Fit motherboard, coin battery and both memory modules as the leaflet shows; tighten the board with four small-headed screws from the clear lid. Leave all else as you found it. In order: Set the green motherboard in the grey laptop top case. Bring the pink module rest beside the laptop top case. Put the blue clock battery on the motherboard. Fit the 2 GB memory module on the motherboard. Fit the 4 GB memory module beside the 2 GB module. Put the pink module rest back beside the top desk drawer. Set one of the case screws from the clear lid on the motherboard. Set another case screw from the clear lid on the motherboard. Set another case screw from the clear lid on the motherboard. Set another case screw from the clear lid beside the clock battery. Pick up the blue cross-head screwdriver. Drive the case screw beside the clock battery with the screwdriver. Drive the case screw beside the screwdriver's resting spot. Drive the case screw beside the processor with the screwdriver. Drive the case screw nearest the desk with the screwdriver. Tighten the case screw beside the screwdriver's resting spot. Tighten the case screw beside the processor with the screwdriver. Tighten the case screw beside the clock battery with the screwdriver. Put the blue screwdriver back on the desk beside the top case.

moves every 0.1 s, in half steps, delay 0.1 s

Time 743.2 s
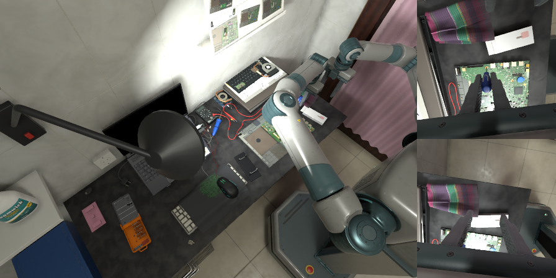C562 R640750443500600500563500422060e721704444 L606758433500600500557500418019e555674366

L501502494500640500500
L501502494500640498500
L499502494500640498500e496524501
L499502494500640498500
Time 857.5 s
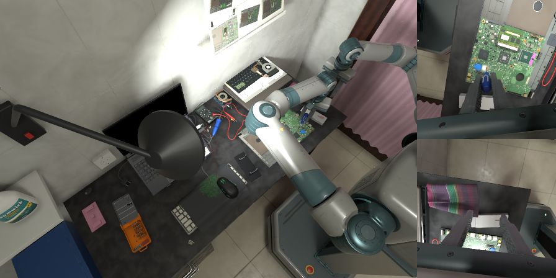C562 R640750443500600500563500422060e721705444 L607758408500600500414500551019e540676359

L500502498500506500500
hold
L499502496500500500500
L500500498500468500500
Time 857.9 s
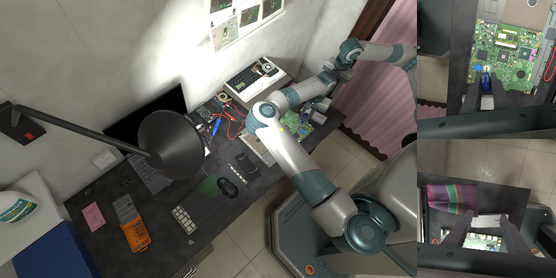C562 R640750443500600500563500422060e721705444 L607758408499600500416500554019e540677359

L502498498500422500500
L502498498500384500500e502496502
L504498497502368500500
L502498498502364500500e504486501
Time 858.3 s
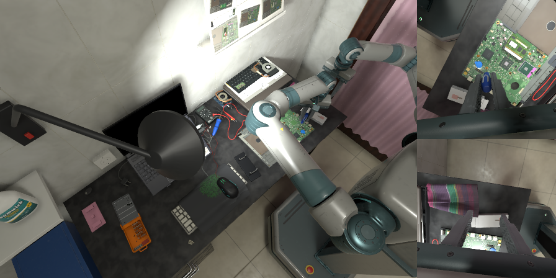C562 R639750443500600500563500422060e721705444 L607758408500600499400500508019e540677359

L502498498502364500500
L502498500500364500500
L502498500500364500500e507490503
L502498500500364500500
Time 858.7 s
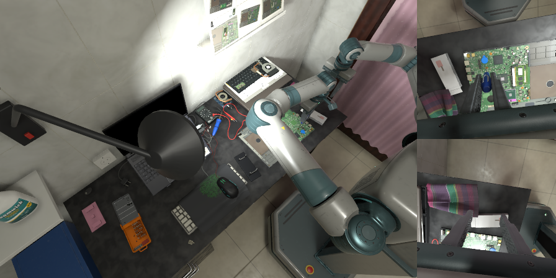C562 R640750443500600500563500422060e721704444 L608758408500600500428500430019e540674359

L500498500500364500500e509484503
L500498500500364500500
L498498500500364500500
L498498500500366502500e509486503
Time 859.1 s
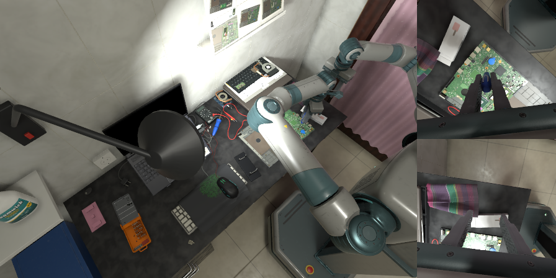C562 R640750443500600500563500422060e721704444 L608758409500600500505500400019e541671359

L498498500500366502500
L498498500500364502500e511480502
L498498498500364502500
L496498499502364500500e510474500
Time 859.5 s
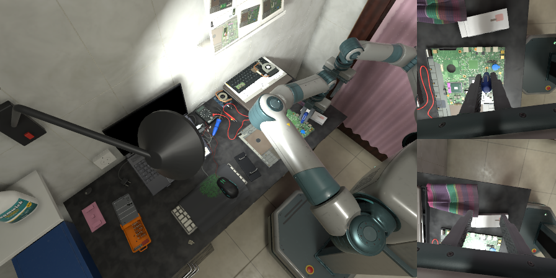C562 R640750443500600500563500422060e721704444 L607758409500600500578500438019e542668359

L495498497502364500500
L495498497502364500500
L497498496500364502500e513480502
L497498496500364500500e514474502
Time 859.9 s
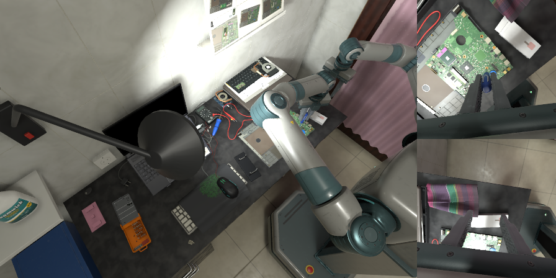C562 R640750443500600500563500422060e721704444 L607758409500600500598500518019e544664359

L497498496500364502500
L499498494500364500500e516470499
L499498494500364502500
L499498494500364500500
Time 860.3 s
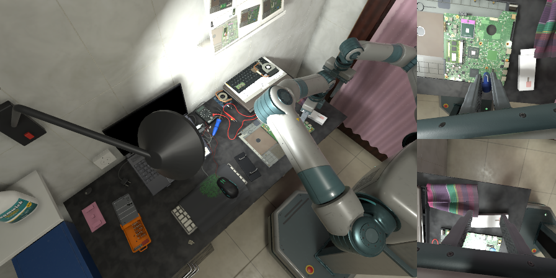C562 R640750443500600500563500422060e721704444 L607758409500600500551500586019e546658359

L499502494500416500500
L499506496500508500500e501510504
L500508498500588500500e491530506
L500508500500628500500e487540506
